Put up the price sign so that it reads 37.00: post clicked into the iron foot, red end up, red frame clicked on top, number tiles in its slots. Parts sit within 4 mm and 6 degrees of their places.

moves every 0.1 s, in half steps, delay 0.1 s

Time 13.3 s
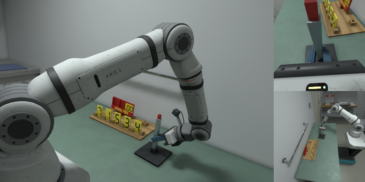C517 R530613440436556552563500578017e523503384

hold
hold
R500496500502500501523
R500498500
hold
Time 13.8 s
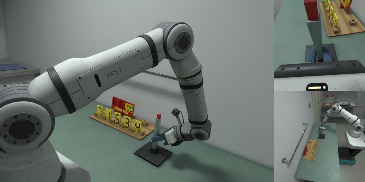C517 R530613440436556552563500578017e523502384

hold
hold
hold
hold
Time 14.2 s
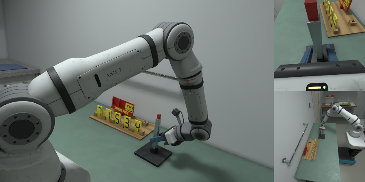C517 R530613440436556552563499578040e523502384

hold
R500476500500500500508
R498448499
R498418499
R498402499
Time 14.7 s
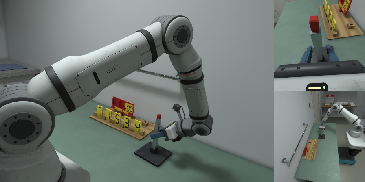C517 R530605440436556552563499578046e521498383

R500392500
R497392501
R494398517497498501500
R490410539495494503500
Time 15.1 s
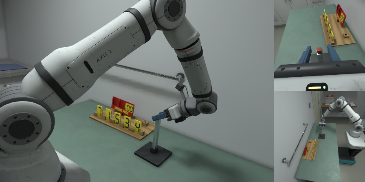C517 R530583441436556552563499578048e513483379

R484440570496494501500
R478470594497494497500
R473492605499496496500
R466504605501498496500
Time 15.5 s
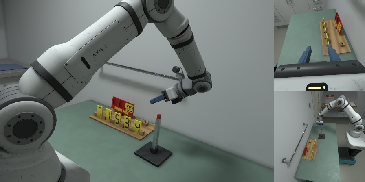C517 R526571457434559547559501581048e506479383

R461514601
R456520597501500498500
R447528592
R441534586503500499500
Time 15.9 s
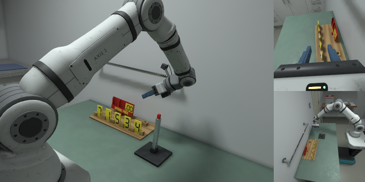C517 R517574478435560547558500581048e502485395

R434540580504500501500
R430544572
R428550567501502503500
R427552563
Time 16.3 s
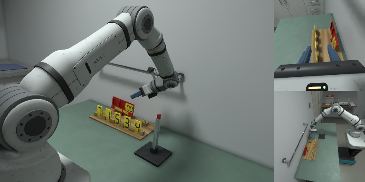C517 R503583495434558547558500581048e497492406

R430556561503502503500
R434552561503500503500
R448542550501498503500
R465528537502496501500
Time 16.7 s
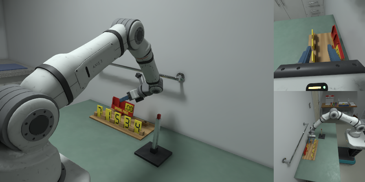C517 R488594508433557548558500581048e491501416

R483514520502498501500
R494504506
hold
hold
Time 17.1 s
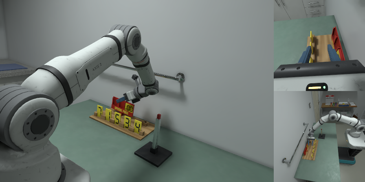C517 R485597512432556547557500582048e489506420

R502506520501500503500
R505514542504500506500
R506516559506500506500
R508510566504502506482
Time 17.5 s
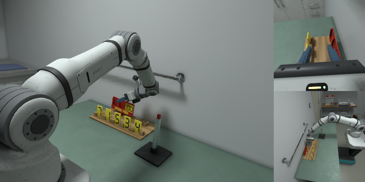C517 R485599518430553548557500582048e490511422

R508506566
R508508561
R504516545499500497500
R500524527496500492500
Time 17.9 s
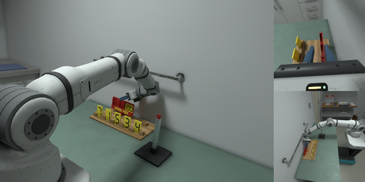C517 R487601531430552549557500582030e490528427

R497526516496500492500
R497522510496502492500
R499514504
hold
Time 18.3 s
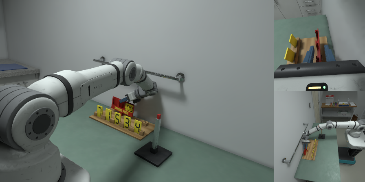C517 R486606534433557547557500582030e488536429

hold
R500500500500500500470
R500500500
hold
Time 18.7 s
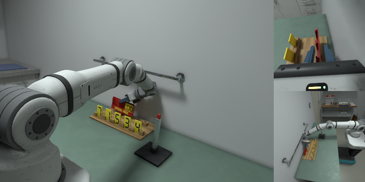C517 R486606534433557547557500582027e488536429

hold
hold
hold
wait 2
R500484500
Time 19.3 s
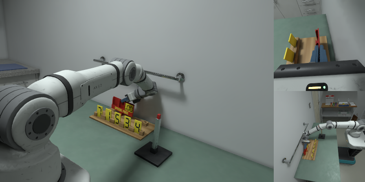C517 R486606534433557547557500582002e488536429

R501472498502500501500
R503464490508500502500
R504468482513500504500
R499478470515498505500
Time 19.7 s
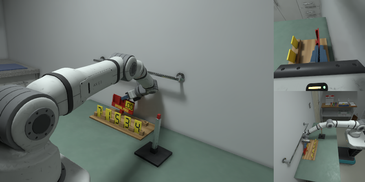C517 R487602533432555549557498582002e488532428

R491488457511498504500
R485492436506500502500
R488488419
R516474413496500499500
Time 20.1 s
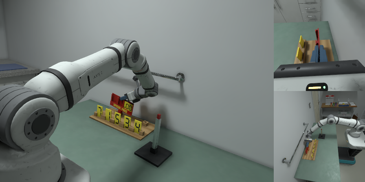C517 R485599522431549553558493581002e489518425

R547458419494500498500
R567450423494500498500
R570450426494502498500
R570448428494502498500
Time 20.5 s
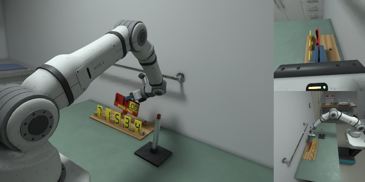C517 R495590505432552552559495581002e493502416

R571448428494502498500
R572448427493502496500
R572448427493502496500
R570446428494502498500
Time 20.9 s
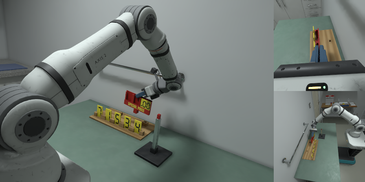C517 R510580490435556552560496580002e499492405

R570448428494502498500
R570448426494502498500
R568448425494502498500
R568446425
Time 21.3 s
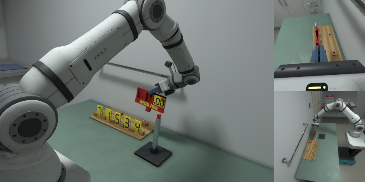C517 R524569474437558551562499579002e503484393

R568446425496500499500
R566448425496500499500
R561450429
R548458442498500499500
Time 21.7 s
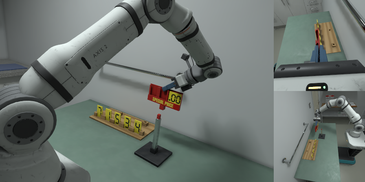C517 R538558458437560550562500578002e506480383

R535470457
R518484478
R506494494
hold
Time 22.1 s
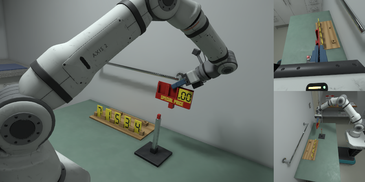C517 R544552451437560550562500578002e508478378

hold
R479498487
R457498471
R439498461
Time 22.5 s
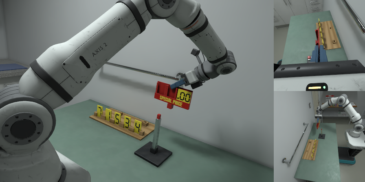C517 R542553449437560550562500578002e507477377

R436500458
R453510470500500500500
R476520484
R492524493
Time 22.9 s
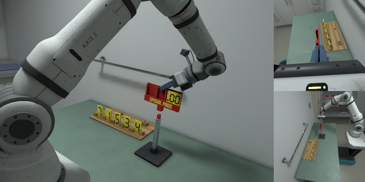C517 R530554442438560550563500578002e500468373

R499524497
R500520500
R500516500
R500516500
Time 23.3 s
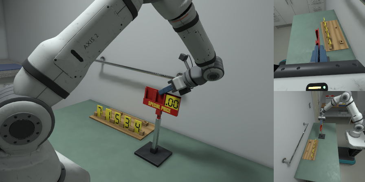C517 R530558441438560550562500578002e501469373

R499516502
hold
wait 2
R499512502
R499510502
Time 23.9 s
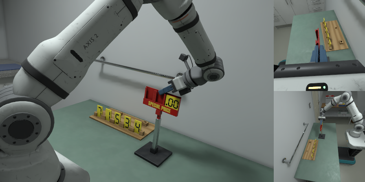C517 R530558441438560550562499578002e501470373

R499508502
R499506502
R500504500
R499504497
R496504499
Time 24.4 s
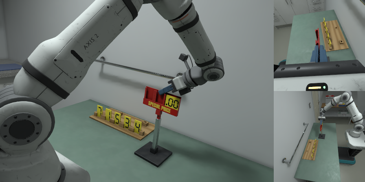C517 R530558441438560550562500578002e501469373

hold
R499504502
hold
R501504503
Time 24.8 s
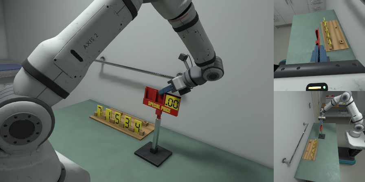C517 R530558441438560550562500578002e500469373

R501504503
R503504503
R504504501
R503504499
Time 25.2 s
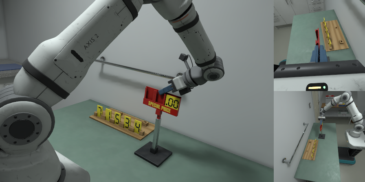C517 R530558442437560550562500578002e501470373

R503504497
hold
R502504494
hold
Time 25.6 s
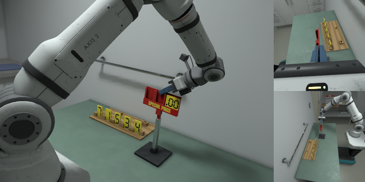C517 R530558441437559550562500578002e501470373

R502506494
R501506496
R499504496
hold
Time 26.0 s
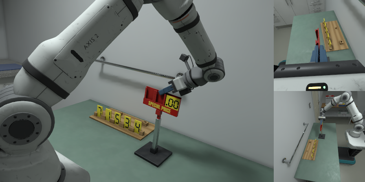C517 R530558441437559551563499578002e501470373

R497504497
R496504499
hold
R497506501
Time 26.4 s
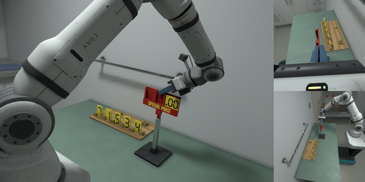C517 R530558441438560550563499578002e500469373

R497504503
hold
R496506505
R498504506
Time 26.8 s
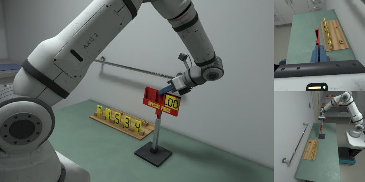C517 R530558441438561550562499578002e500469373

R498504506
R498504506
R500504506
hold
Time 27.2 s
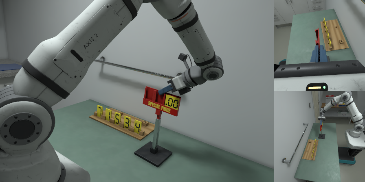C517 R530558442438561549562500578002e500469373

R501504504
R501504503
hold
R504504501
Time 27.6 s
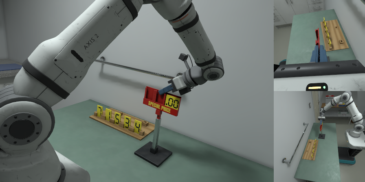C517 R530558442438561549562500578002e501470373

hold
R503504499
R503504497
R504504495
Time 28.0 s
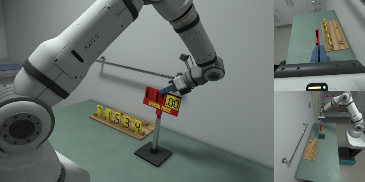C517 R531558442437560550562500578002e501470373

hold
R504506495
R502506494
R502504494
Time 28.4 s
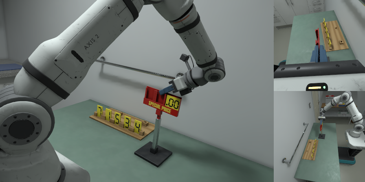C517 R531558441437559550562500578002e501470373

R502504494
R502506494
R499502497
R498502499498502499500
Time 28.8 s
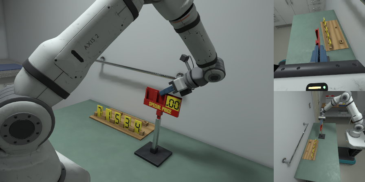C517 R531558441438560550563499578002e501470373

R499504502
hold
R500502500
R501502498501502498500
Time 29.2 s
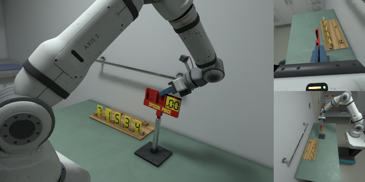C517 R531559441438560550563500578002e501470373

R501506498
R501508498
R500512500499500497500
R500512500
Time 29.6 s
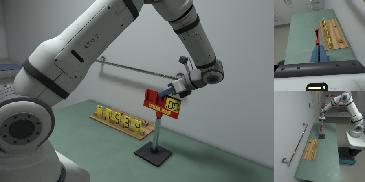C517 R531560441439560551564499577002e501470373

R501512498
R503512499
R503514499501500498500
R501516498
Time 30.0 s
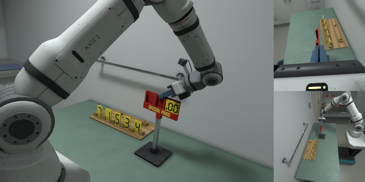C517 R531562441440561551564499577002e502470373

R501516498
R500516500
R500516500
R500518500
hold
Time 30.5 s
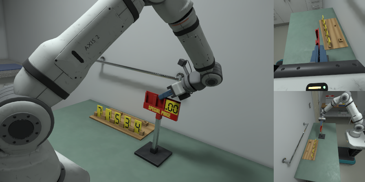C517 R531563441440561552564497577002e502471373

R499518502497500501500
hold
R502500501500500500500
hold
hold
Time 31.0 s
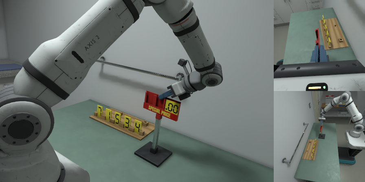C517 R531563441440561551564498577002e502471373

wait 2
R502498501
R502496501
hold
R503496499
hold
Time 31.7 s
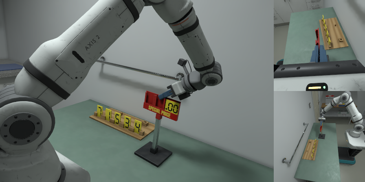C517 R531563441440561551564498577002e502470373

hold
R503494499
R503492499
hold
hold
R502496501502500501515
R502500501
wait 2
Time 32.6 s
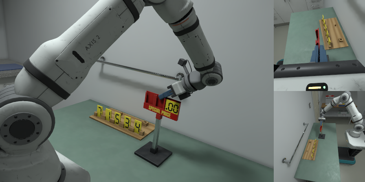C517 R531563441440561551564498577002e502471374

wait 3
R500502500
hold
hold
R500478500501500498528
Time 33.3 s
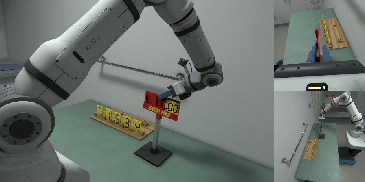C517 R531562441440561551564498577017e502471374

R499454504
R495442530498500499500
R490450562496498499500
R486480590493498496500
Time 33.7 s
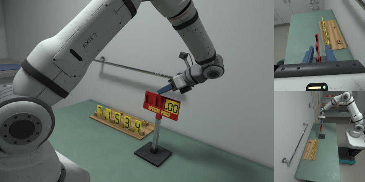C517 R531556442440561552564497577033e499468373

R480512601494498494500
R472540594492498491500
R467558584489498490500
R461572574485498487500
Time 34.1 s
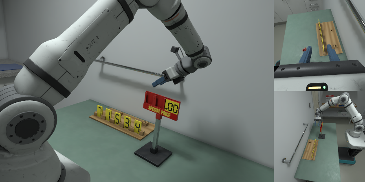C517 R527556463442567547562499578045e497472384

R458580564485496482500
R457586555485496481500
R455588548484496478500
R452590543483496475500
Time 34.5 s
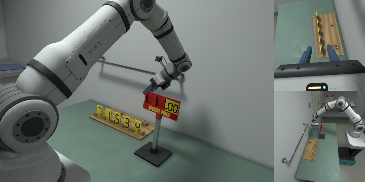C517 R519570476448576538560501580045e494479396

R452590539485498476500
R451590535485498476500
R454586531486496477500
R462570526490498480500
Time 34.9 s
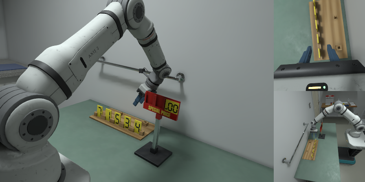C517 R508592486462589526558501581045e488486407

R473550519494498486500
R485524508
hold
hold
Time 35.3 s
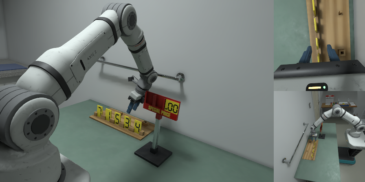C517 R501603491471594520557500582045e484491414

hold
R500500500
R498504499
R492518498499500497500
